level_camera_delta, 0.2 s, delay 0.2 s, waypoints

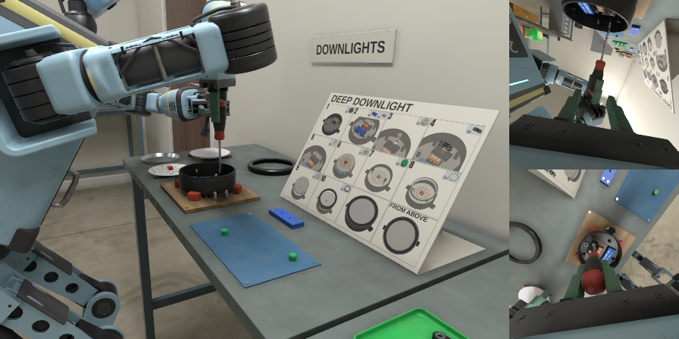R -89 128 924, 0 100 1, -34 0 -94, 29. L -115 130 1035, 18 0 -98, 98 0 18, 46. Base. Camera 335, 0 28 96, 100 -1 0

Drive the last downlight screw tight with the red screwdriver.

R500503500499609501472 L501500499501500501500 B500500500
